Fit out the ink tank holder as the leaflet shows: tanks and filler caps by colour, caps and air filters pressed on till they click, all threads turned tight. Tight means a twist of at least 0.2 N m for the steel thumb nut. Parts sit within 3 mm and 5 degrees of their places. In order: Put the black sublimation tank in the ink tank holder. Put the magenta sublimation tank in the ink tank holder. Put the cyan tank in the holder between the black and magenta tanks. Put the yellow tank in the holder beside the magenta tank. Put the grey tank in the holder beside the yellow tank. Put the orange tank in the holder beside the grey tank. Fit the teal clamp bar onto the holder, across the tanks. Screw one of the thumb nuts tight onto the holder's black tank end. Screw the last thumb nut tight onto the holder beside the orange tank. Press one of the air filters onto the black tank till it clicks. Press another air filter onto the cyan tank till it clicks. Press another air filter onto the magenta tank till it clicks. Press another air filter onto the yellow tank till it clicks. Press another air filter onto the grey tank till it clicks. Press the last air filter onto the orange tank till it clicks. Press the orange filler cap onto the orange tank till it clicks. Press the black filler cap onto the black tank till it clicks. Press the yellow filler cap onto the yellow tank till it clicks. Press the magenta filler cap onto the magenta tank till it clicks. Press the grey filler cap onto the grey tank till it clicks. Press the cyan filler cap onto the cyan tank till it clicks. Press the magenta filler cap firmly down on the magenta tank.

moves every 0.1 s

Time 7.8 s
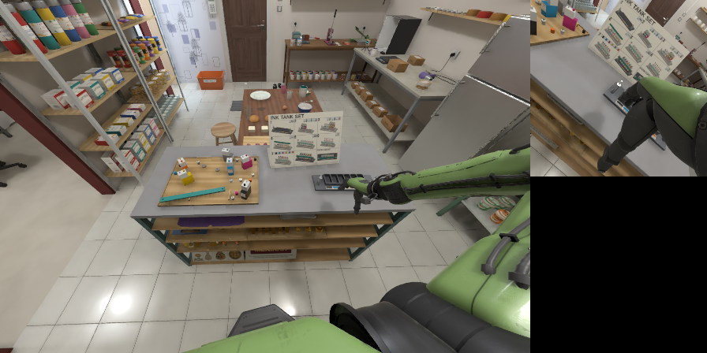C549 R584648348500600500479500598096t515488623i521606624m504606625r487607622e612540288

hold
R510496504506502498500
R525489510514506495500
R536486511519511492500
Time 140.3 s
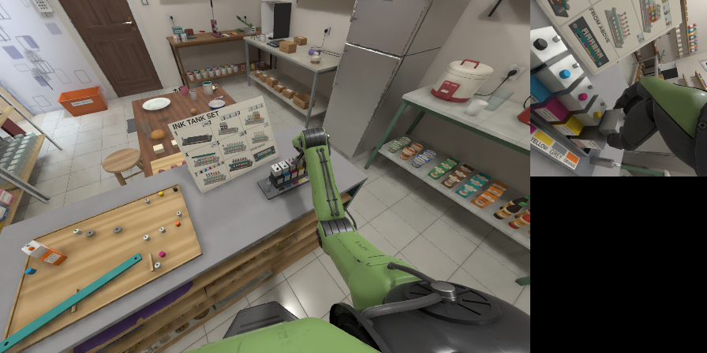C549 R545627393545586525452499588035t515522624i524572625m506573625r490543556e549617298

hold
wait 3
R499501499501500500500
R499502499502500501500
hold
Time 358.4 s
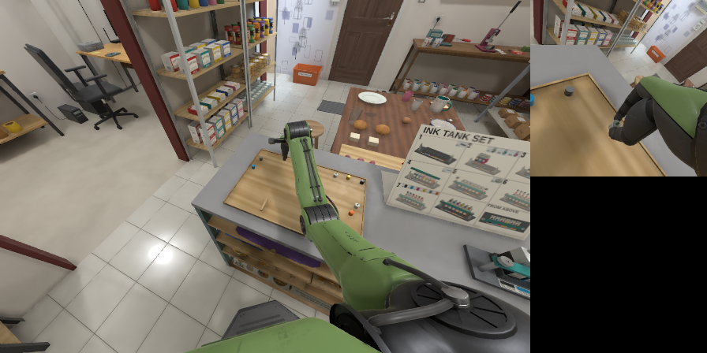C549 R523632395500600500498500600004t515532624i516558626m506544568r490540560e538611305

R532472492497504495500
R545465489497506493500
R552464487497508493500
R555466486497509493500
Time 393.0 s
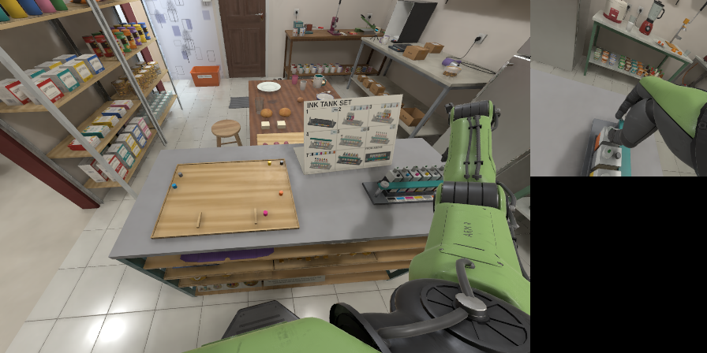C549 R667608363506598517598497480011t515528624i515566626m506543574r490540566e603577297

R499501500
hold
hold
R497498500499499500500t500499500i500501499
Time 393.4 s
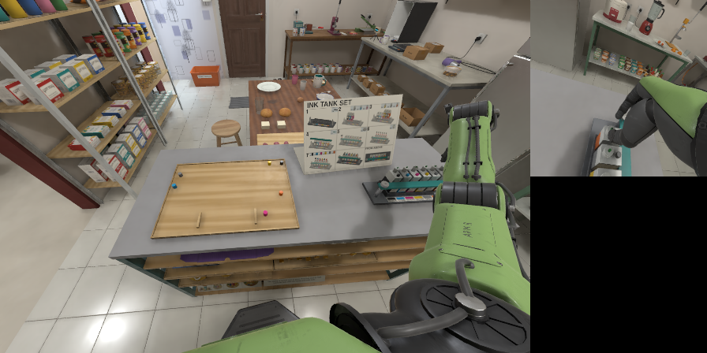C549 R667609363506598517598497480011t515528624i515566626m506543574r490540566e603577296

R480491505494491498500t500495500i500504499
R460484509489483497500i500504500
R444484512486477497500
R438489511486475497500
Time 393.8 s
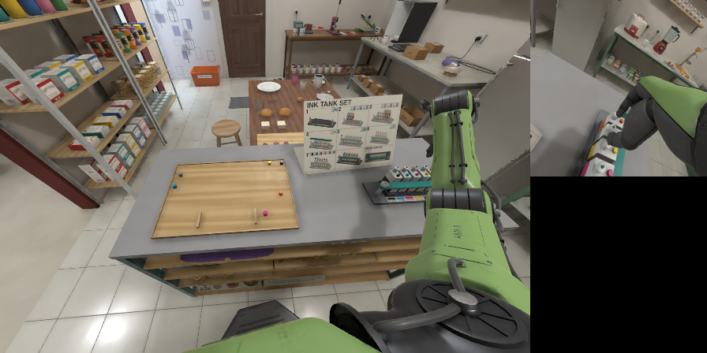C549 R650603367508600503599492507018t515523624i515570625m506544574r490540566e601581296

R436495510487475498500
R437499508489475498500
R437502508491475498500
R435504506492475498500
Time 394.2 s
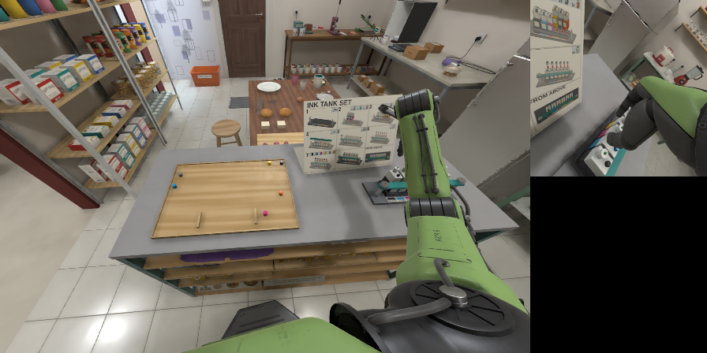C549 R623603369513599492590492543018t515523624i515570625m506544574r490540566e595590297

R435506504494475499500
R435508503495475499500
R435511502496475500500
R436513499496476500500
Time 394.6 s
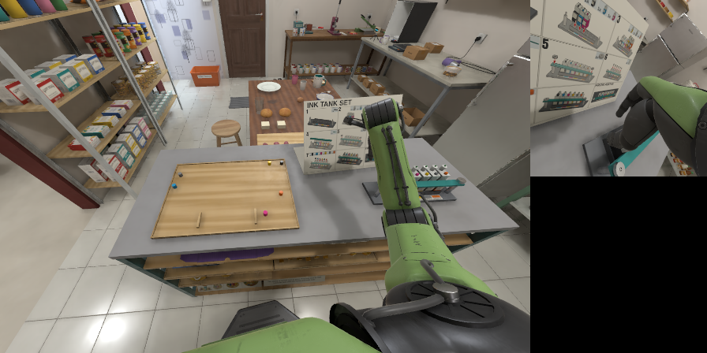C549 R597607370518598491569494572018t515523624i515570625m506544574r490540566e587601297

R437514497497477501500
R436514495499477502500
R437515493499478503500
R438515490499479504500
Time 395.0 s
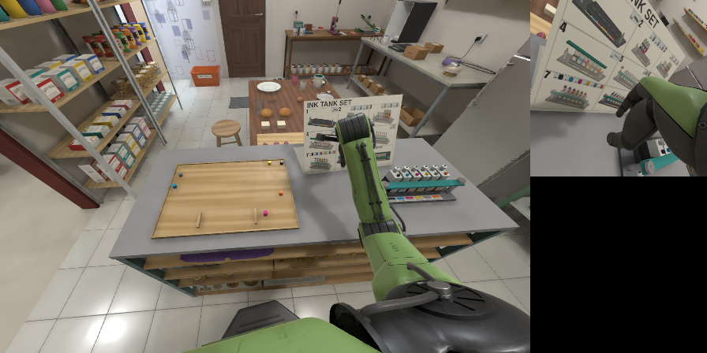C549 R571613367518598495542497591018t515523624i515570625m506544574r490540566e575611295

R438514489499480505500
R439514487499481506500
R439514485499482506500
R439514483499482507500
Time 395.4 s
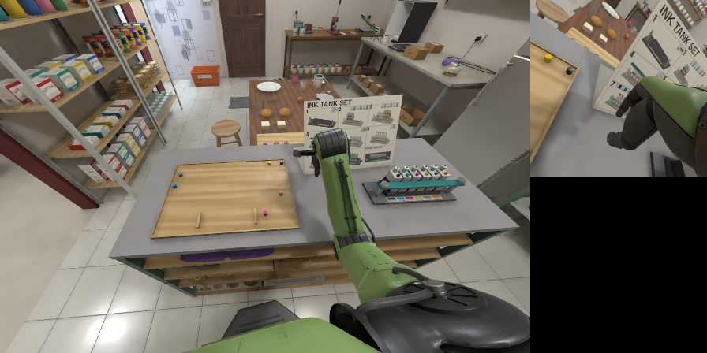C549 R546619361512599498515500599018t515523624i515570625m506544574r490540566e560621291

R440514482500483507500
R442514482500483508500
R445514481500483507500
R451515483500484506500
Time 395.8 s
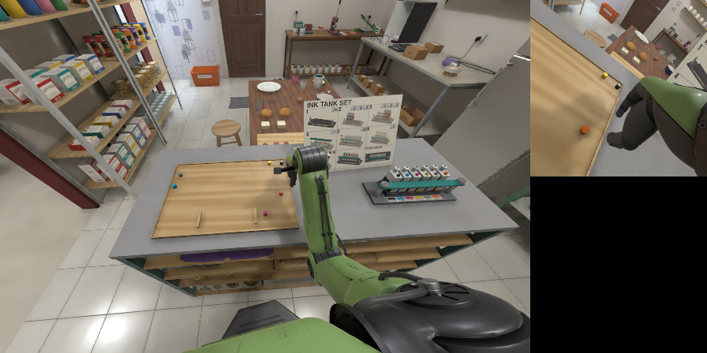C549 R522625354502600500490500600018t515523624i515570625m506544574r490540566e542628283

R469520489500490504500
R488524496
R498518499
hold
